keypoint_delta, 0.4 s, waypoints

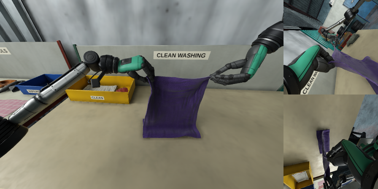R 287 160 351, -77 48 42, 18 80 -58, 0, tips 14 41 124, 23 50 126, 3 50 126, -13 47 122, -28 49 110. L 33 171 360, 66 71 24, -75 63 21, 0, tips 14 -36 125, 19 -53 126, 4 -50 126, -13 -47 122, -28 -49 110. Base. Head 6 24. Camera 1267, -1 56 83, 100 2 0

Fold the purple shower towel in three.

R498536520507507505506506503t503521491i497486494m501495498r500500500l500501500 L507533522491505499486512504t503476490i500515494m500507496r500500500l500500500 B500500500
